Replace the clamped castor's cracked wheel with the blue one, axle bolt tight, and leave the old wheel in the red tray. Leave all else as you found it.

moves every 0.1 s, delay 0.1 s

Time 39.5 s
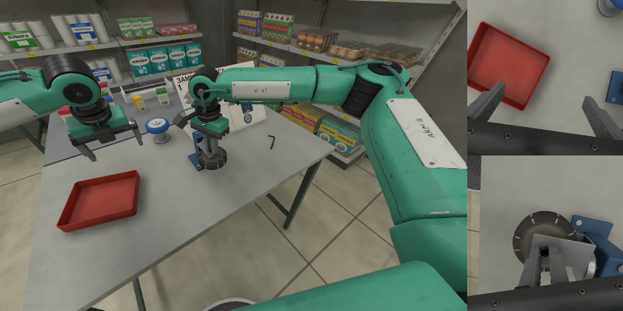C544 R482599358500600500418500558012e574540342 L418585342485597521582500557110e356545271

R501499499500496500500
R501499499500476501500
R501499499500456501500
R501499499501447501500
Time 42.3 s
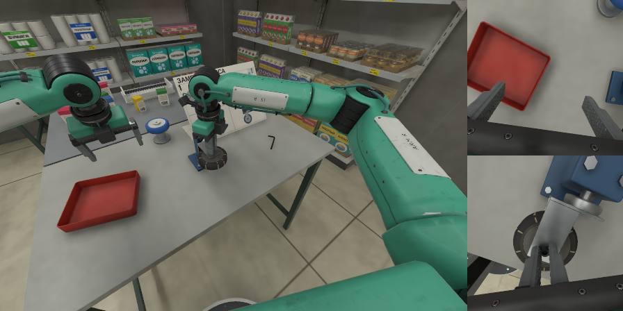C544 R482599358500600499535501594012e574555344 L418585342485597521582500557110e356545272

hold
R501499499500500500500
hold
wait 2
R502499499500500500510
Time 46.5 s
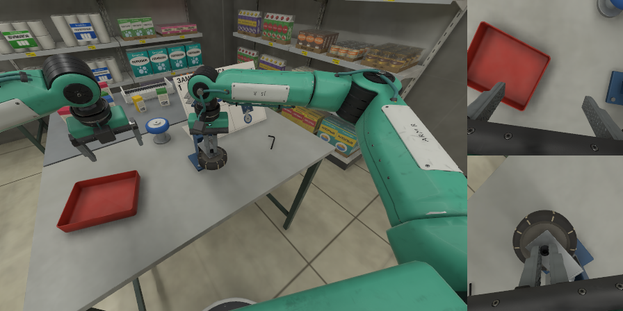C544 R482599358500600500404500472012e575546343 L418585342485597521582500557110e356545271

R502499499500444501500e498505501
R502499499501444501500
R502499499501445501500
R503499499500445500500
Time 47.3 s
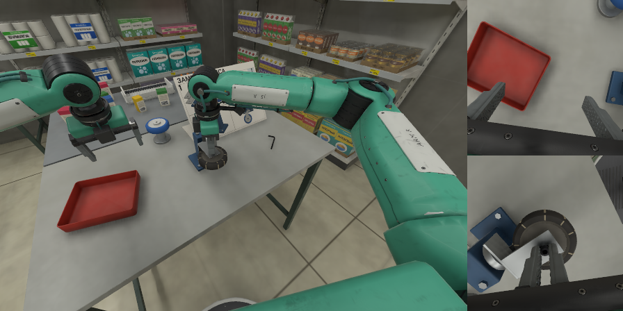C544 R482599358500600500527500404012e575550343 L418585342485597521582500557110e356545272

R503499501501445501500
R503499501501445501500
R503499501501445500500
R503499502501445500500
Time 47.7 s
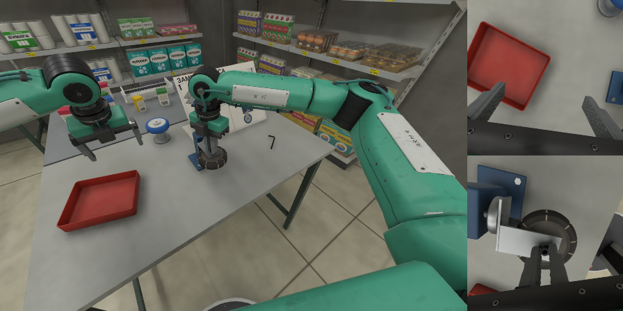C544 R482599358500600499589500455012e575551344 L418585342485597521582500557110e356545272

R502499502501444500500
R502499502502445501500
R502499502502445501500
R502499502501445501500
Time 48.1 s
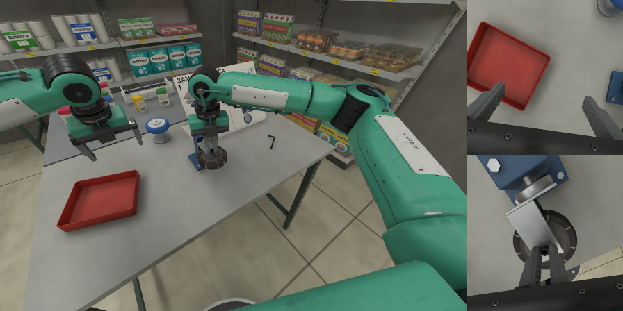C544 R482599358500600500589500545012e574554344 L418585342485597521582500557110e356545272

R501499502501444501500e500499500
R501499502501446501500
R501499501501463501500
hold
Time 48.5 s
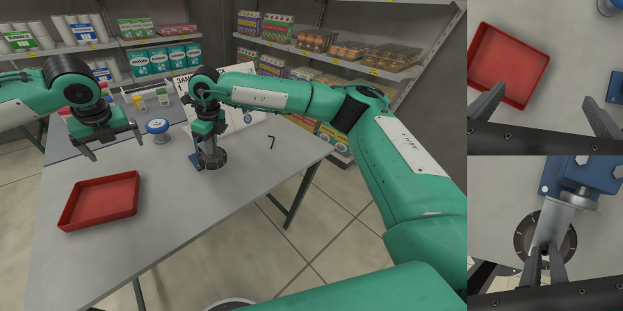C544 R482599358500600499540501592012e574554344 L418585342485597521582500557110e356545272

R501499501501498500500
hold
R501499499500500500500
hold
hold
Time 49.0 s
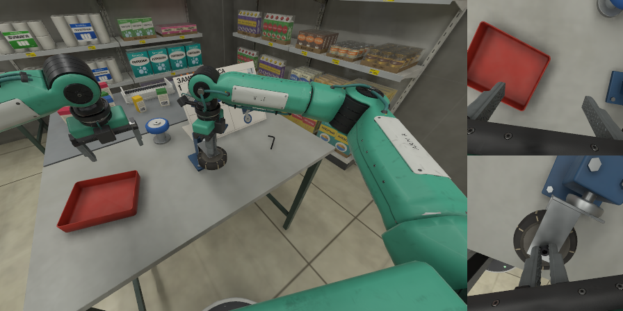C544 R482599358500600499534501594012e574554344 L418585342485597521582500557110e356545272

hold
R501499499500500500510
R501499499500500500507
hold
hold
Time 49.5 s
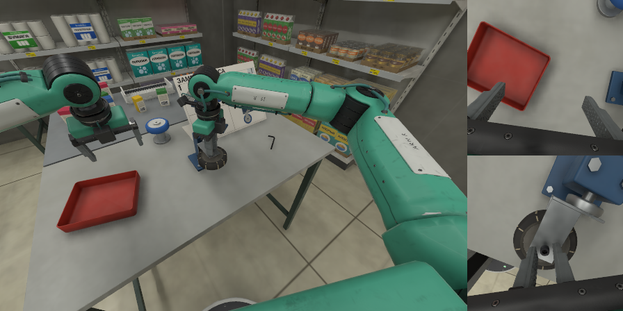C544 R482599358500600499535501594019e574554344 L418585342485597521582500557110e356545271

hold
R501499500501515500500
R500499501501537500500
R500499500500551500500
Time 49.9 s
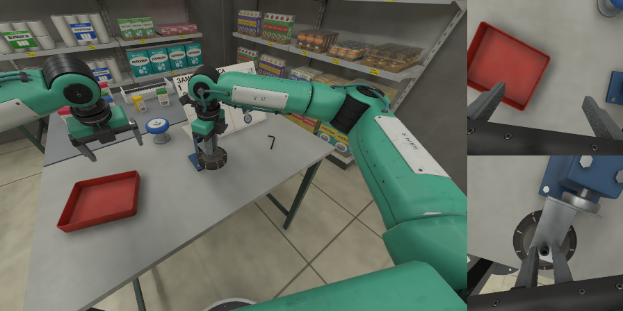C544 R482599358500600500557500582019e574554344 L418585342485597521582500557110e356545271

R501499499500555500500
R501499499500555500500
R501499500499556500500
R501499499499556500500
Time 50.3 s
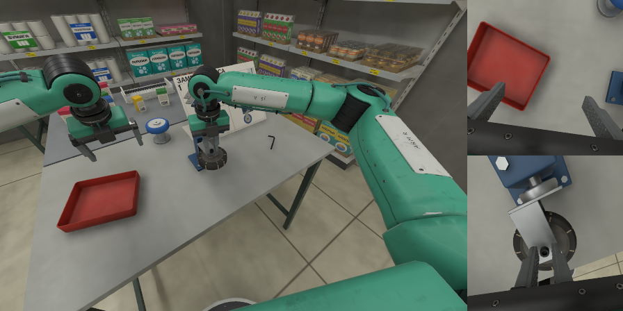C544 R482599358500600500599500514019e574553344 L418585342485597521582500557110e356545272

R501499499500556499500e498495500
R501499499500555499500
R501499499500555500500
R501500499499556500500
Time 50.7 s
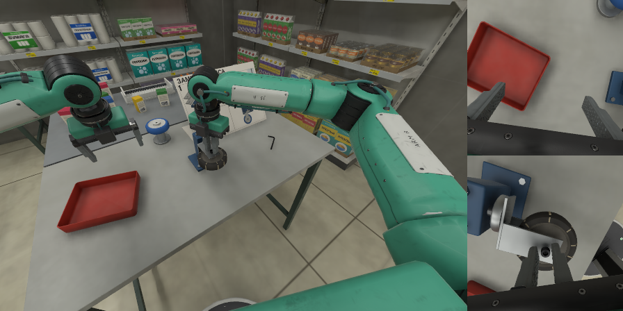C544 R482599358500600500577500437019e574552343 L418586342485597521582500557110e356545272

R501499499499556500500e501494499
R501499499500555500500
R501499499500556500500
R501499499500556500500
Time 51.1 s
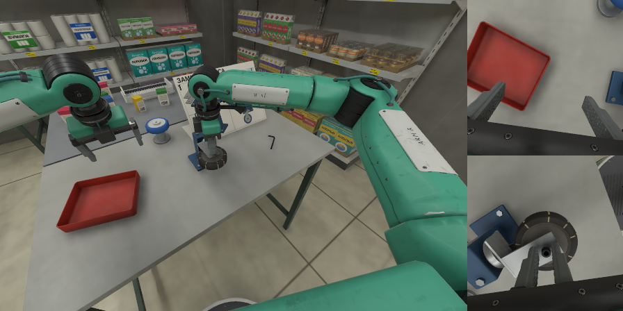C544 R482599358500600500504500400019e575549343 L418585342485597521582500557110e356545271

R501499499500555500500
R501499499500555500500
R501499499499555499500
R501499499499556499500
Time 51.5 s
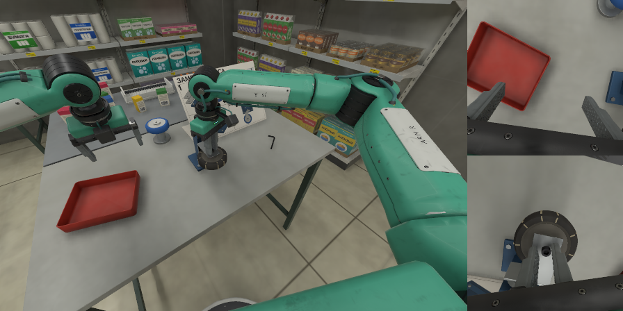C544 R482599358500600500438500422019e575548343 L418585342485597521582500557110e356545271

R500499499500556500500e499492499
R500499499500556500500
R501499499500556500500
R501499499499555499500
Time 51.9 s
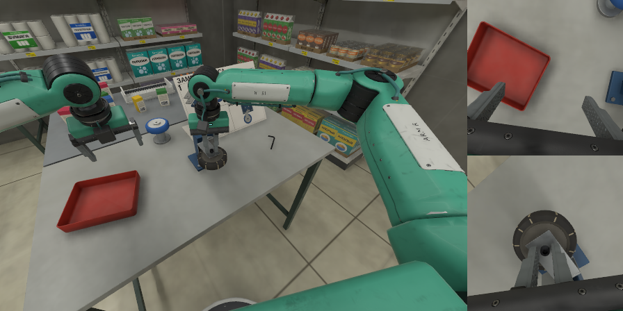C544 R482599358500600500400500504019e575544342 L418585342485597521582500557110e356545272

R501499499499555499481
R501499499500541500500
R501500499500519500500
hold
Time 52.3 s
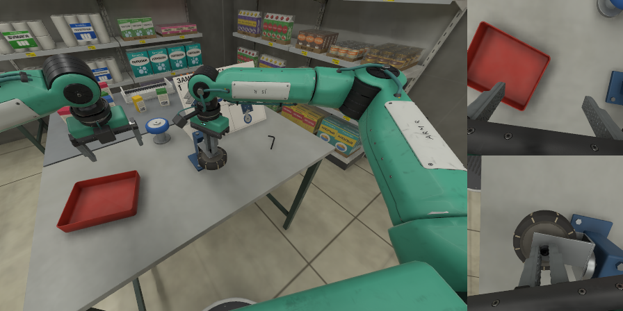C544 R482599358500600500419500558012e575542342 L418585342485597521582500557110e356545272

hold
R500499499500485500500
R501499499500463501500
R501499499501449501500
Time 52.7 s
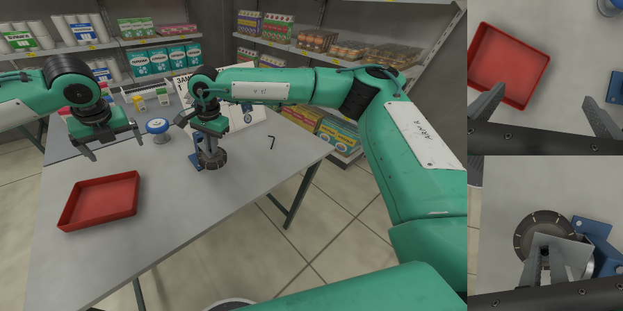C544 R482599358500600500410500545012e574543342 L418585342485597521582500557110e356545272

R501499499501445501500
R501499499501444501500e499505501
R501499499501445501500
R502499499501445501500
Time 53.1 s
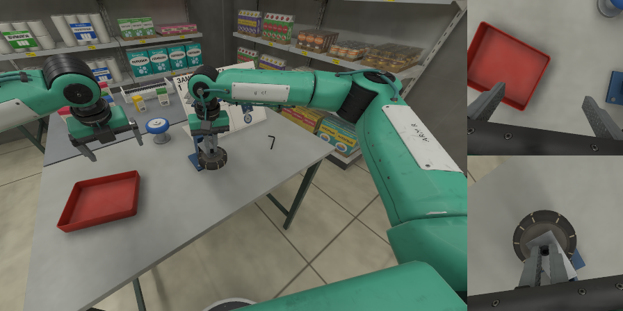C544 R482599358500600500410500456012e575546343 L418585342485597521582500557110e356545271

R502499499500444500500
R502499499500444500500
R502499499500445500500
R502499500501445501500
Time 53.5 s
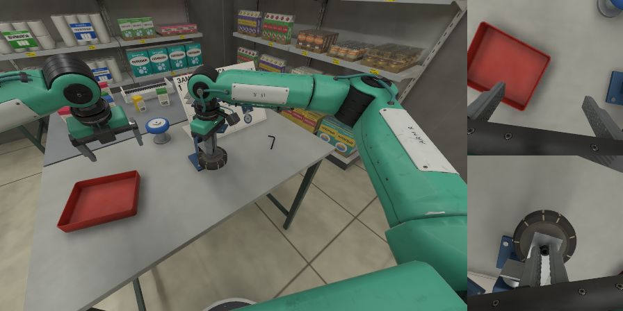C544 R482599358500600500462500407012e575548343 L418585342485597521582500557110e356545271

R503499500501445501500
R503499500501445500500e500502500
R503499500501445500500
R503499501501444500500
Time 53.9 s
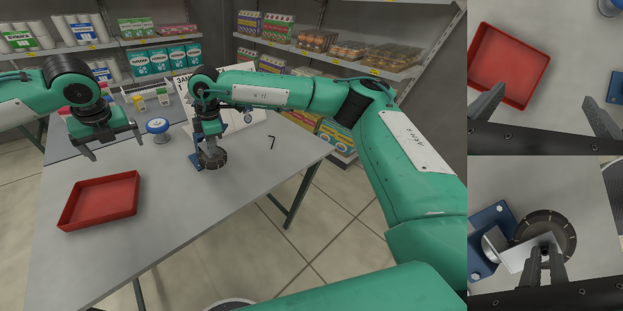C544 R482598358500600500552500414012e575550343 L418585342485597521582500557110e356545272

R503499501501444500500
R502499501501444500500
R502499501501445500500
R502499501501445500500
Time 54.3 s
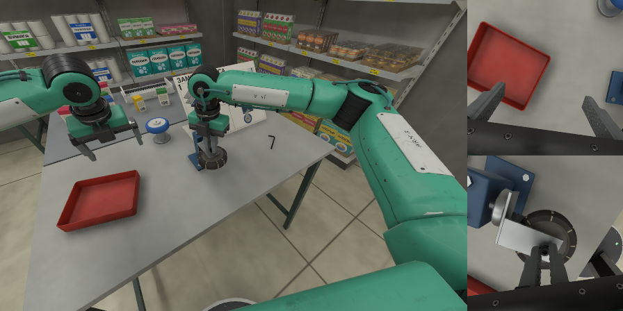C544 R482598358500600500598500481012e574552344 L418585342485597521582500557110e356545272

R502499501501445501500
R502499501501445501500e501500500
R502499501501444501500
R502499501501444500500
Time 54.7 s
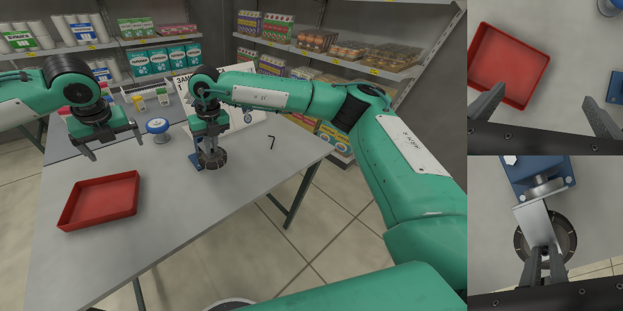C544 R482599358500600499586500551012e574553344 L418585342485597521582500557110e356545272

R501499501501445500500
R501499501501460501500
R501499501501481501500
hold
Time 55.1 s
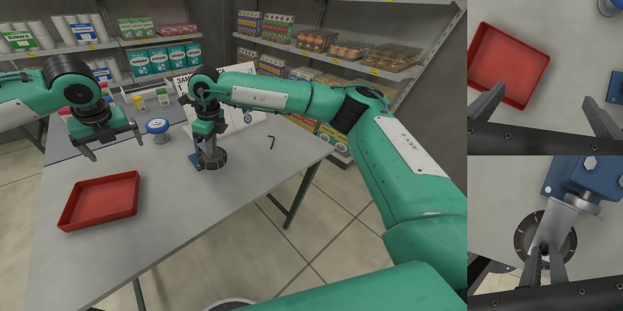C544 R482599358500600499535501594012e574555344 L418585342485597521582500557110e356545272

hold
R501499499500500500500
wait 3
R501499499500500500510
R501499499500500500507
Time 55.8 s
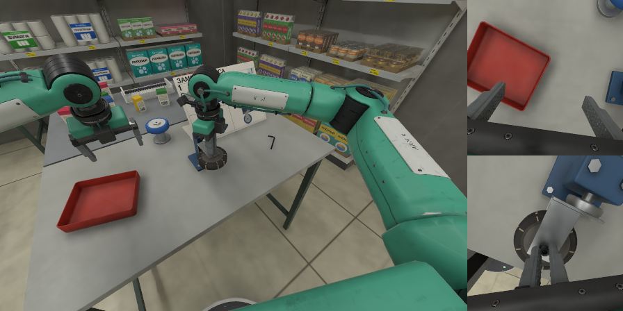C544 R482599358500600499534501594012e574555344 L418585342485597521582500557110e356545272

hold
hold
R501499500500503500500
R501499500501522500500
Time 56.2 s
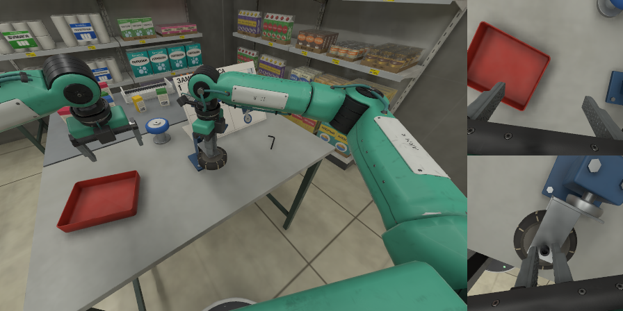C544 R482599358500600499536501593019e574554344 L418585342485597521582500557110e356545271

R501499500501543500500
R501499500500553500500
R501499499499555500500
R501499499499556500500
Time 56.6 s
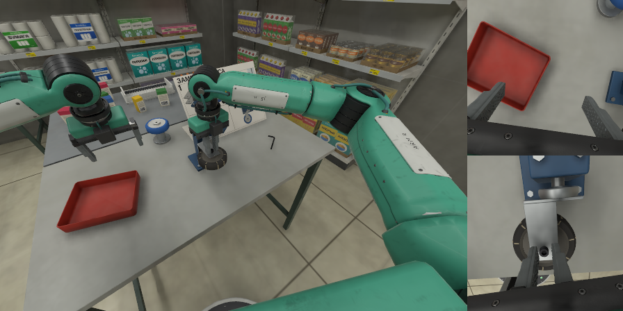C544 R482599358500600500588500547019e574554344 L418585342485597521582500557110e356545271

R501499499500555500500
R501500499500555499500e498496500
R501499499499556500500
R501499499499556500500
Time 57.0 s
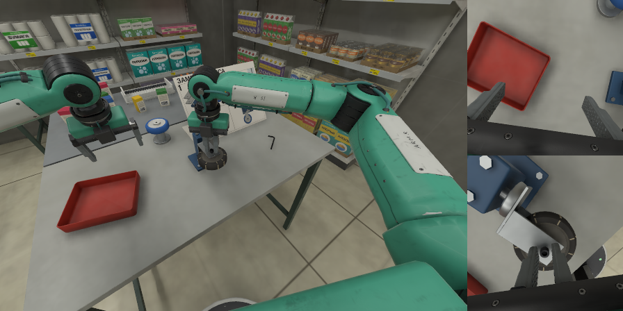C544 R482599358500600500594500467019e574552343 L418585342485597521582500557110e356545272

R501499499500556500500
R501499499500555500500e498496500
R501499499499555500500
R501499499499556500500
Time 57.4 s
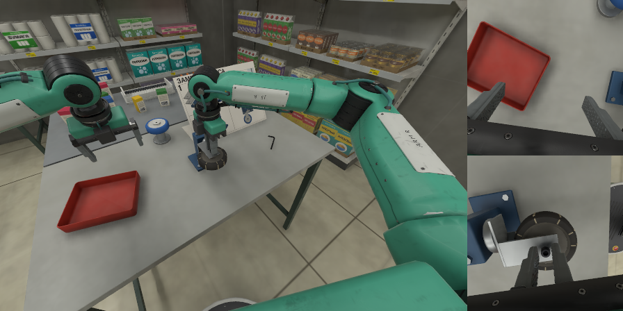C544 R482599358500600500539500408019e575551343 L418585342485597521582500557110e356545272

R501499499500556499500
R501499499500555499500e499492499
R500499499500555500500
R501499499500556500500
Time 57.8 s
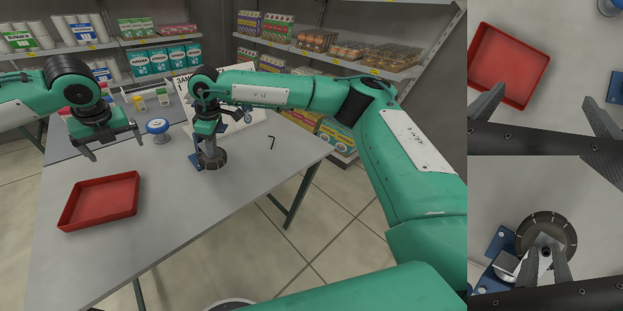C544 R482599358500600500459500409019e575548343 L418585342485597521582500557110e356545271

R501499499500556500500
R501499499500556500500
R501499499499556500500
R501499499499555500500
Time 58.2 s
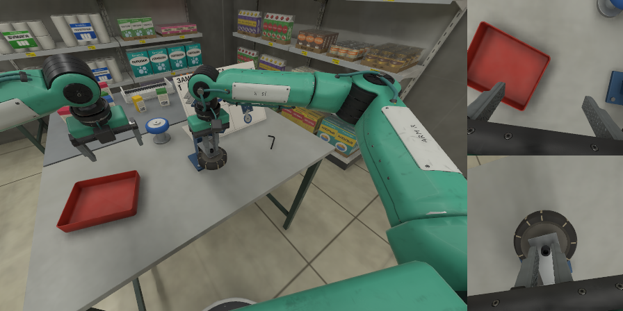C544 R482599358500600500405500470019e575546343 L418585342485597521582500557110e356545272

R501499499499555499500
R501499499500556499500
R500500499500553499481e498492499
R500499499500535500500
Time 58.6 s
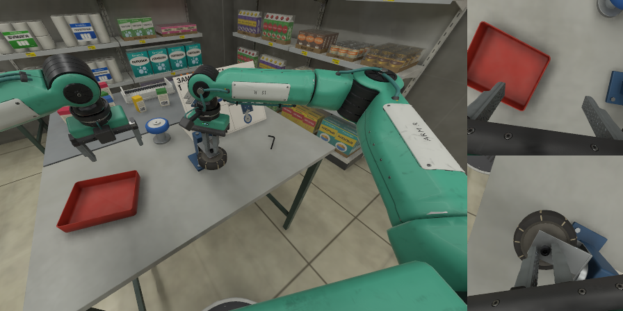C544 R482599358500600500412500548017e574543342 L418585342485597521582500557110e356545271

hold
R501499499500502500500
R501499499500497500500
R501499499500479501500
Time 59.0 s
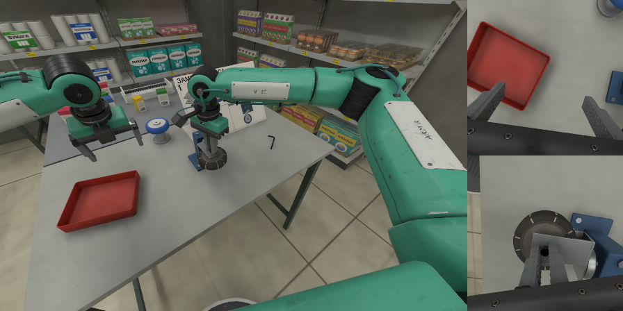C544 R482599358500600500419500558011e574543342 L418585342485597521582500557110e356545271

R501498499500458501500
R501498499501447501500
R501498499501445501500
R501498499501445501500
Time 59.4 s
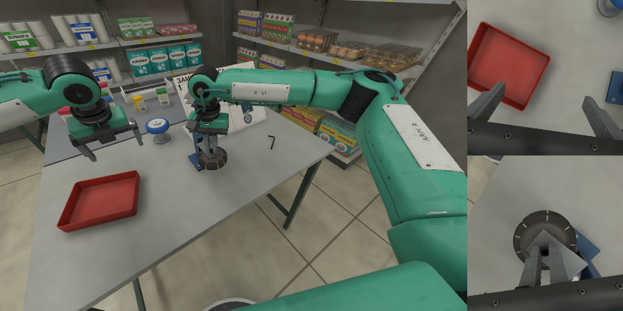C544 R482599358500600500400500490011e575546342 L418585342485597521582500557110e356545271

R501498499500444501500
R502498499500444501500
R502498499501444501500
R502497500501445501500e500501500
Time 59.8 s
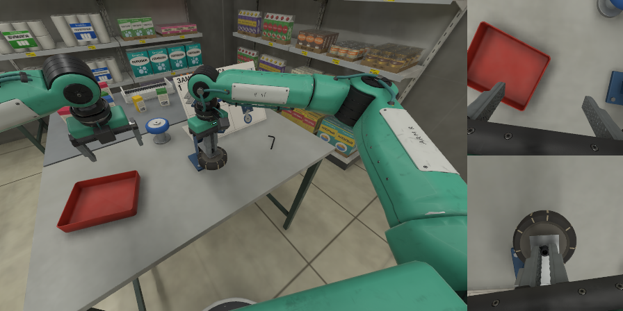C544 R482599358500600500433500426011e575548343 L418585342485597521582500557110e356545271

R502497500501445500500
R502497500501445500500
R502497500501445500500
R502497500501444501500
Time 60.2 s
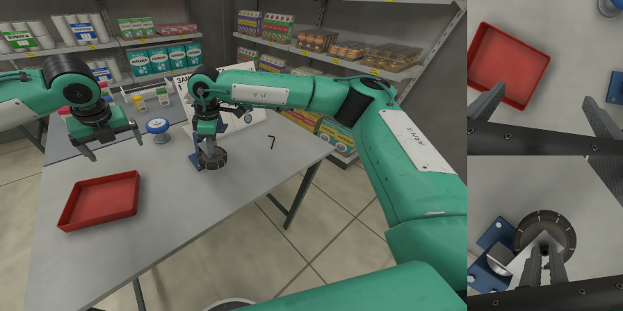C544 R482599358500600500519500402011e574550343 L418585342485597521582500557110e356545271

R502497501501444501500
R502497501501444500500
R502497501501445500500
R502497501501445501500
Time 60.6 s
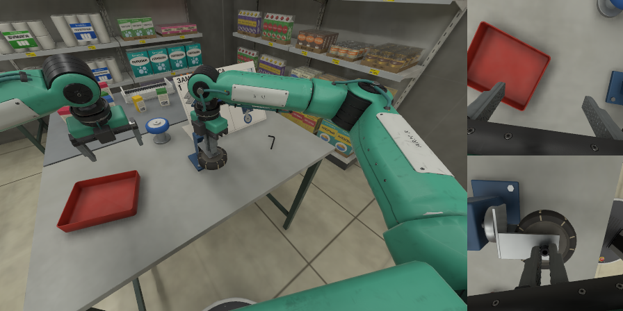C544 R482599358500600500580500439011e574552343 L418585342485597521582500557110e356545272

R502496501501445501500
R502496501501445501500
R502496501501445501500e499498500
R502496501502444501500e499498500
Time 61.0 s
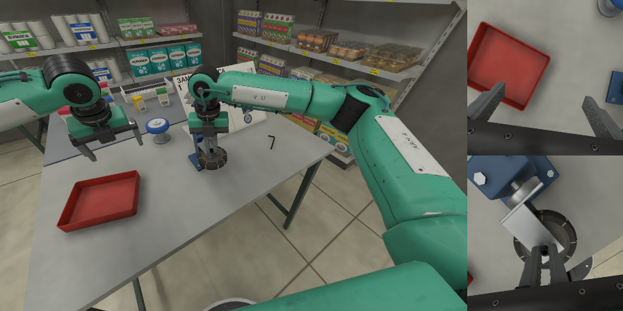C544 R482598358500600499599500517011e574554344 L418585342485597521582500557110e356545271

R502496501502444501500
R502496501501445500500
R501496501501447500500
R501499500501465500500
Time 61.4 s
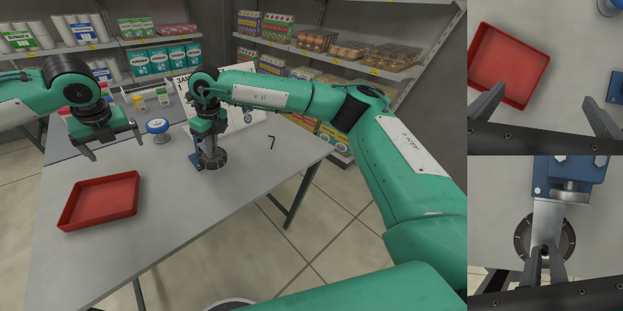C544 R482598358500600500546500589011e574554344 L418585342485597521582500557110e356545272

hold
R501499499500498500500
hold
hold
R501496499
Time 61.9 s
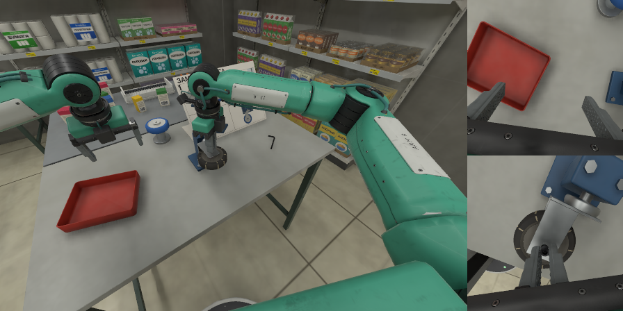C544 R482598358500600500535500594011e574554344 L418585342485597521582500557110e356545271

R501492499
R501486499
R501482499
R501478499
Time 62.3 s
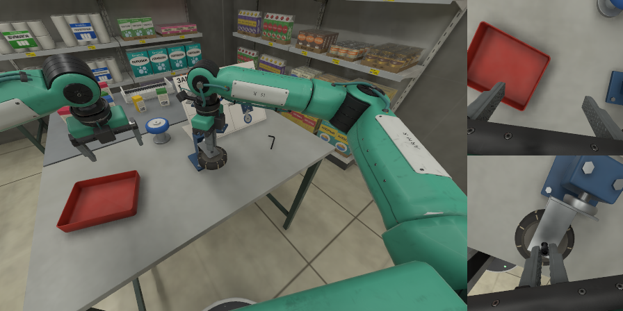C544 R482594358500600500535500594011e574552343 L418585342485597521582500557110e356545271

R501477500 L502499499
R501476500 L508497501
R502475502501501500500 L517495503
R505471510501504500500 L533492507
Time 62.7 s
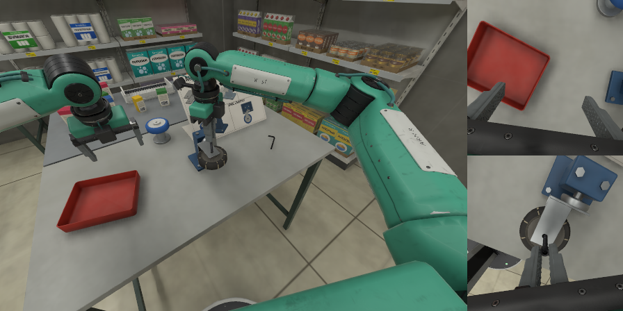C544 R482584358500600500535500594011e573547343 L420585343485597521582500557110e358544274

R507466519500507500500 L547490510
R511463531500511500500 L557491512e537488540
R513465539500514500500e495473495 L560495512e542489540
R514473546500517500500e494473494 L562501513e545494539
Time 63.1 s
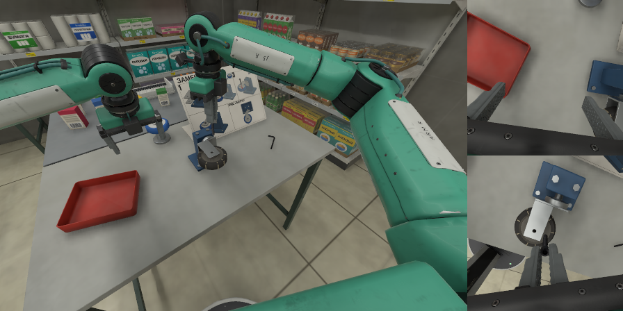C544 R485570369500600500547500588011e571538341 L440582348485597521582500557110e372540290

R514485549501519500500e490484497 L562506513e548499537
R515502550501519500500e488499501 L561512513501500499500e549503534
R515517549501518500500 L559518513e550506531
R513529544501517500500 L551522511
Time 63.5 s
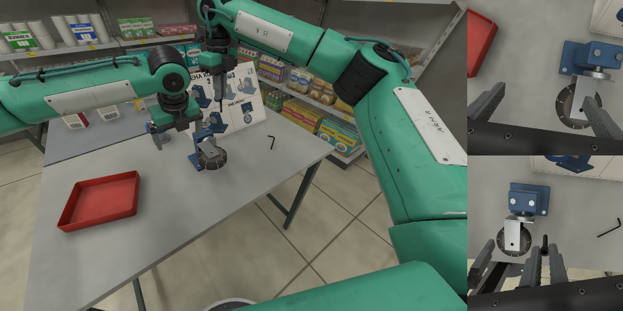C544 R491566390500600499569500572011e567535341 L466585354485597521582500557110e393540305

R511533537501514500500 L542523508
R508528525501510500500 L525519504
R504517514501506500500 L511513501
R500508505 L502505499
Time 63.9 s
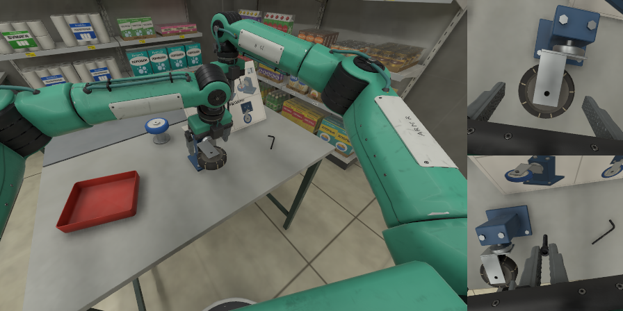C544 R495577403500600500581501559011e564540342 L481594357485597521582500557110e403543310

R499502500 L500501498
hold
hold
hold
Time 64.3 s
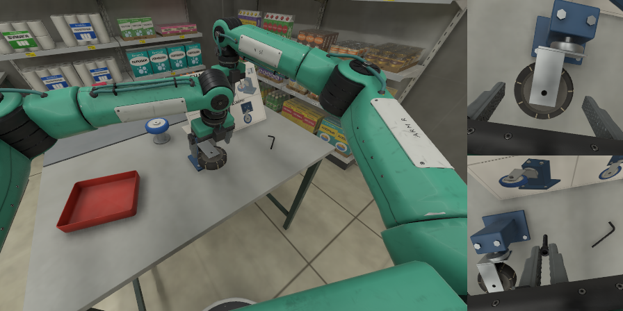C544 R496579405500600500582500558011e564541342 L482595357486597522582500557110e404544311

hold
R499499498
hold
R499499498
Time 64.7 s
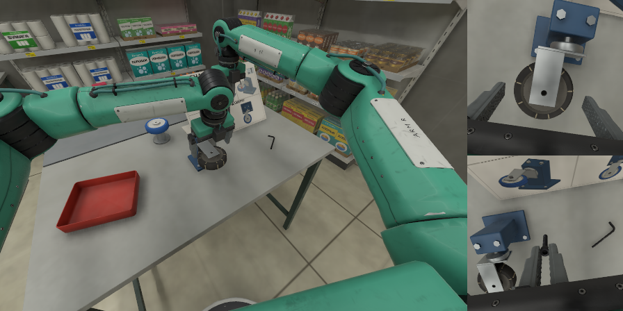C544 R495579405500600500582500558011e564541342 L482596357486597521582500557110e404544311

hold
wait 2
L499504499
L499509500
L499515500
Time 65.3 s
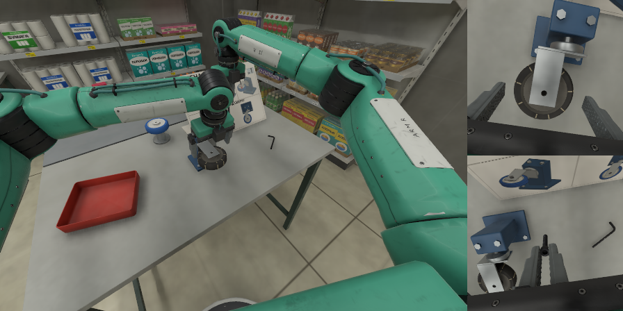C544 R495579405500600500582500558011e563541342 L482597357486597521582500557110e403546311

L499518500
L499518499
L499516498e500508501
L500512499e501505501
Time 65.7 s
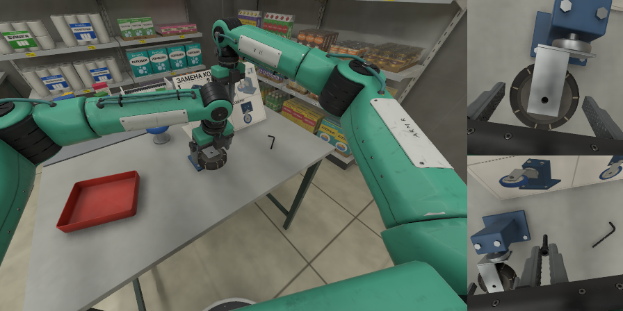C544 R495579405500600500582500558011e563541342 L481605358486597521582500557110e403550311

L500508499
L500504499
hold
hold
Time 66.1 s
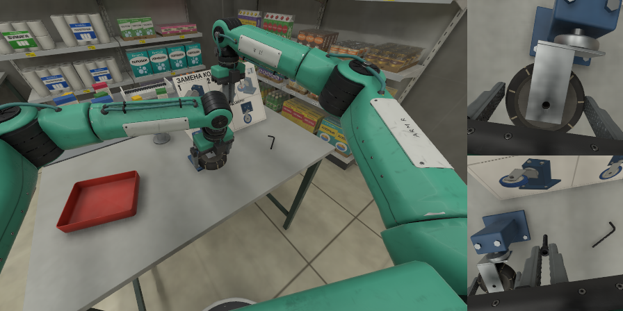C544 R495579405500600500582500558011e563541342 L481608358486597522582500557110e403551311

L500499498500500500460
L500499499500500500460
L500499499500500500460
L500499499500500500490
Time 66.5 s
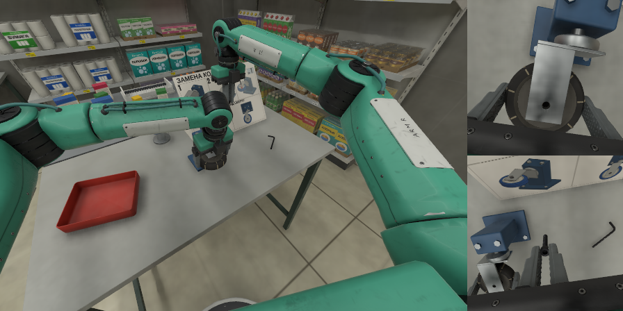C544 R495579405500600500582500558011e564541342 L481608358486597521582500557100e403551311

L500499499500500500490
L500499499500500500490
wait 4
L501499497
L503499494
L505499490
L508499487
